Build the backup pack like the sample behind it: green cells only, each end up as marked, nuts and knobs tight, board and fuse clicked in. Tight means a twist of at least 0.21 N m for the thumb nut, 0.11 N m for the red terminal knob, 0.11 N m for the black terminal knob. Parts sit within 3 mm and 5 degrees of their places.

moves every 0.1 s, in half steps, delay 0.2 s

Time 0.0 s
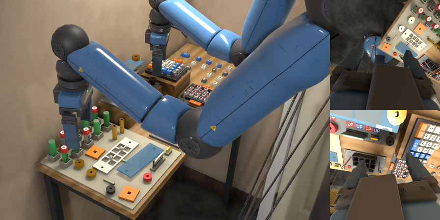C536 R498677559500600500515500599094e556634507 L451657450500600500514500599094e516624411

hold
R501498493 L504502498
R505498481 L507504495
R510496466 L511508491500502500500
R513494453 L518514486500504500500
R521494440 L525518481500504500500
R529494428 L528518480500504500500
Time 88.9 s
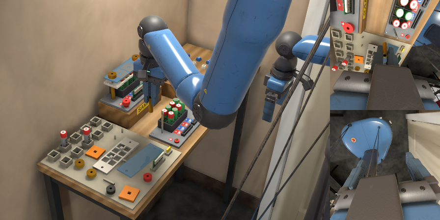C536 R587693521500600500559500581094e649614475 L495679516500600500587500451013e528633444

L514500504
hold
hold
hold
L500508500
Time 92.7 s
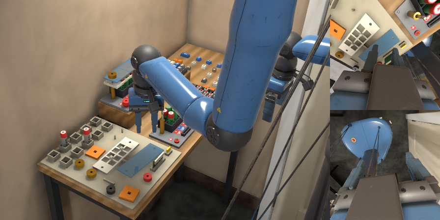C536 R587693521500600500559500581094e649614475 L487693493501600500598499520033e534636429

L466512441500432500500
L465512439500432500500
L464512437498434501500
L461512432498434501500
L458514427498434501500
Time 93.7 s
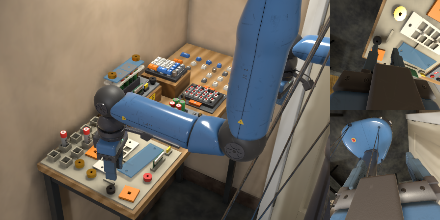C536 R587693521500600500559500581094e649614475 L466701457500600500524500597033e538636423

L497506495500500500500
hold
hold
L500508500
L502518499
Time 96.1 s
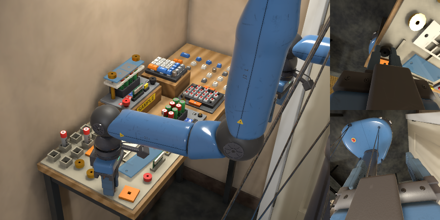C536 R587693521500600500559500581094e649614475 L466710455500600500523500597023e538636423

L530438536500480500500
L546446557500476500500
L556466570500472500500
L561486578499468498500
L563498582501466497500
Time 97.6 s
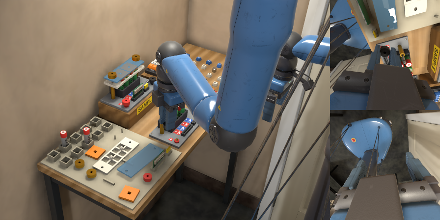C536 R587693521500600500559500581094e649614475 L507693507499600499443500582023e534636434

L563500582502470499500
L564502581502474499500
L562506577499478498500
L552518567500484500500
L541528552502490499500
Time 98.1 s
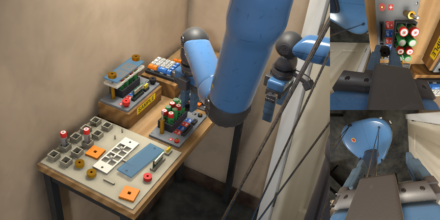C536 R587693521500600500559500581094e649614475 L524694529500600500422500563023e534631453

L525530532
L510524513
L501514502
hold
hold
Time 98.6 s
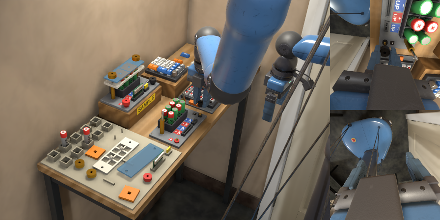C536 R587693521500600500559500581094e649614475 L532700540500600500418500558023e536628461

hold
L500510500
L500520500
L500524500
L500524500
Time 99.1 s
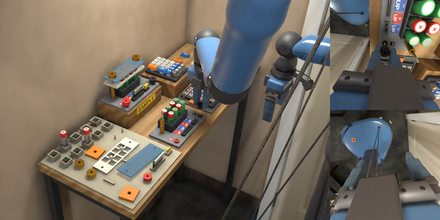C536 R587693521500600500559500581094e649614475 L532702539500600500418500558023e536628461

L500518500
L500512500
hold
hold
hold
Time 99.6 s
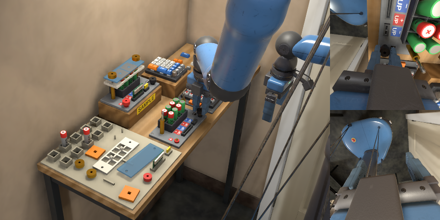C536 R587693521500600500559500581094e649614475 L532707540500600500418500558023e536627463

hold
L500502500500546500500
L500502500501592502500
L500502500501608502500
L500502500500610500500
L500502500500610500500
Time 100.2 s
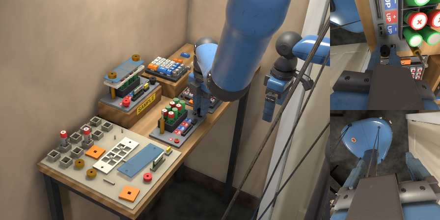C536 R587693521500600500559500581094e649614475 L532707540500600500451500587022e536627462

L500502500500610500500
L500502500500610500500
L500502500500608500500
L500502500500608500500
L500502500500610500500
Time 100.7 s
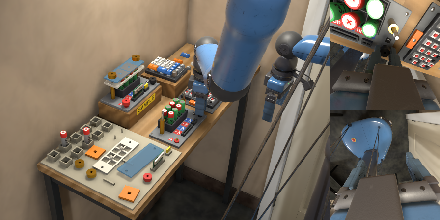C536 R587693521500600500559500581094e649614475 L532707540500600500551500586022e536627462

L500502500500610500500
L500502500500610500500
L500502500500610500500
L500502500500608500500
L500502500501608502500
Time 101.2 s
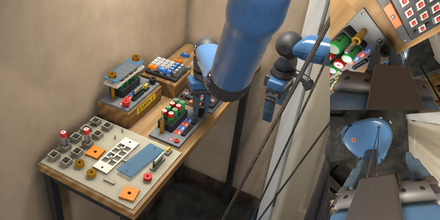C536 R587693521500600500559500581094e649614475 L532707540500600500600500500022e536627462

L500502500501610502500
L500502500500610500500
L500502500500610500500
L500502500500610500500
L500502500500610500500
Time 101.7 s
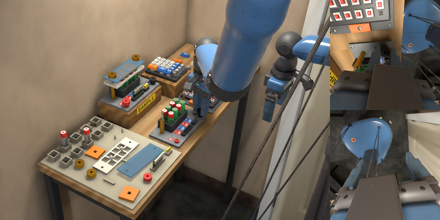C536 R587693521500600500559500581094e649614475 L532707540500600500559500419022e536627463

L500502500500608500500
L500502500501608502500
L500502500501610502500
L500502500500610500510
L500502500500610500500
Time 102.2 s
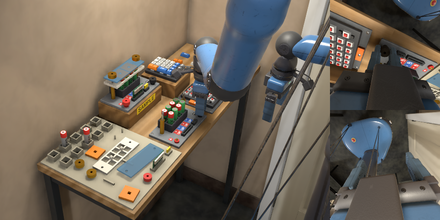C536 R587693521500600500559500581094e649614475 L532707540500600500461500408022e536627463

L500502500500602500500
L500502500500564500500
L500500500500514500500
L500500500500456500500
L500500500500412500500
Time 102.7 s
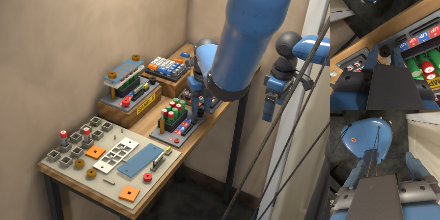C536 R587693521500600500559500581094e649614475 L532708540500600500404500474032e536627463

L500498500500396500500
L500500500500392500500
L500500500500390500500
L500500500500392500500
L500500500500392500500
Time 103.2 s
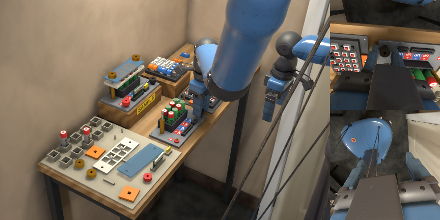C536 R587693521500600500559500581094e649614475 L532708540500600500457500410032e536627463

L501500497500392500500
L501500497500392500500
L500500500500392500500
L499498503500392500500
L500498500500392500500
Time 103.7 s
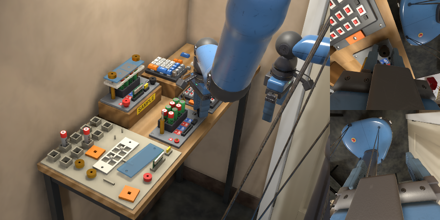C536 R587693521500600500559500581094e649614475 L532708539500600500556500417032e536627462

L500500500500392500500
L500502500500392500500
L500500500500390500500
L500500500500390500500
L500500500500392500500
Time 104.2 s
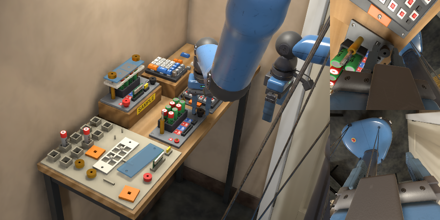C536 R587693521500600500559500581094e649614475 L532708540500600500600500506032e536627463

L500500500502392499500
L500500500502392499500
L499500498500392500500
L500498500500392500500
L502500499500392500500
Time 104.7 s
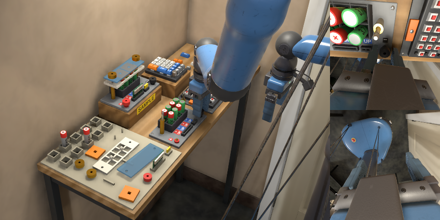C536 R587693521500600500559500581094e649614475 L532708540500600500545500589032e536627463

L502500499500392500500
L500500500500392500500
L500500500502390499500
L500500500502390499487
L500500500500392500500
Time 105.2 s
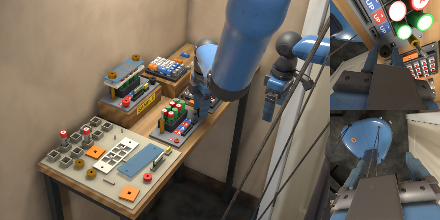C536 R587693521500600500559500581094e649614475 L532708539500600500455500589032e536627463

L500498500500400500500
L500500500500438500500
L500500500500478500500
hold
hold
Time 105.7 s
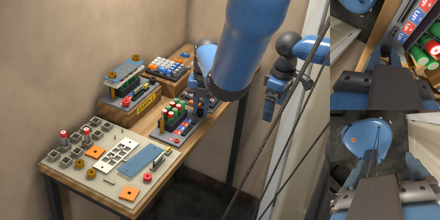C536 R587693521500600500559500581094e649614475 L532708540500600500402500520022e536627463

L500500500500548500500
L500500500500594500500
L500500500500608500500
L500500500500608500500
L500500500500608500500
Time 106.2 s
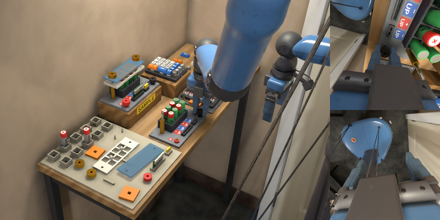C536 R587693521500600500559500581094e649614475 L532708540500600500420500560022e536627463

L500500500500608500500
L500500500500610500500
L500500500500610500500
L500500500500608500500
L500500500500608500500
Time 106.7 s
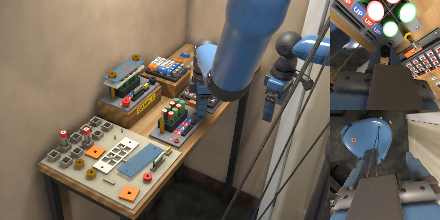C536 R587693521500600500559500581094e649614475 L532708540500600500512500599022e536627463

L500500500501608502500
L500500500501608502500
L500500500500610500500
L500500500500610500500
L500500500500608500500
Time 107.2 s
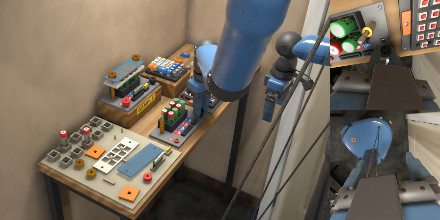C536 R587693521500600500559500581094e649614475 L532708540500600500592500540022e536627463

L500500500500608500500
L500500500500608500500
L500500500500610500500
L500500500500610500500
L500500500501608502500
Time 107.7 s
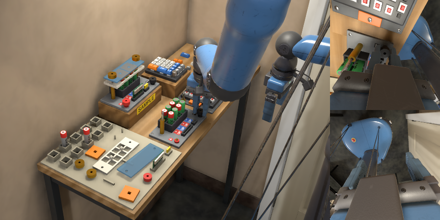C536 R587693521500600500559500581094e649614475 L532708540500600500581500441022e536627463

L500500500501608502500
L500500500500608500500
L500500500500610500500
L500500500500610500500
L500500500500608500500
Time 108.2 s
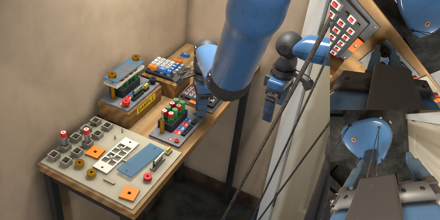C536 R587693521500600500559500581094e649614475 L532708540500600500490500401022e536627463

L500500500500608500510
L500502500500608500500
L500502500500602500500
L500500500500562500500
L500500500500514500500
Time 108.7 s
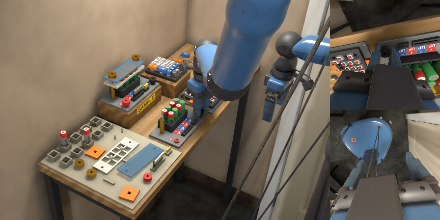C536 R587693521500600500559500581094e649614475 L532708540500600500414500450022e536627463

L500500500500458500500
L500500500500412500500
L500498500500394500500
L500498500500392500500
L499500498500392500500
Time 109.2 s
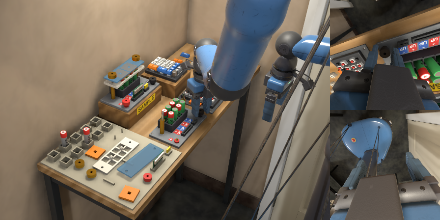C536 R587693521500600500559500581094e649614475 L532709540500600500423500436032e536627463

L499500498500392500500
L500500500500390500500
L500500500500390500500
L500498500500392500500
L502498499500392500500
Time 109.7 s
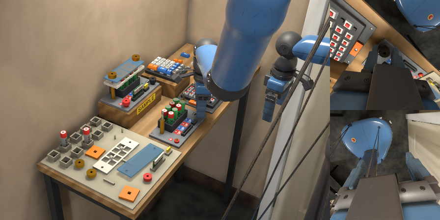C536 R587693521500600500559500581094e649614475 L532708539500600500517500401032e536627463

L502500499500392500500
L500500500500392500500
L500500500500392500500
L500500500500392500500
L500500500500392500500
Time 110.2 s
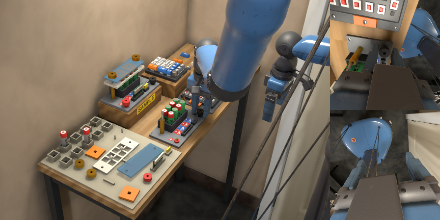C536 R587693521500600500559500581094e649614475 L532708539500600500594500465032e536627463

L500498500500390500500
L500498500500390500500
L500500500502392499500
L500500500502392499500
L500500500499392498500
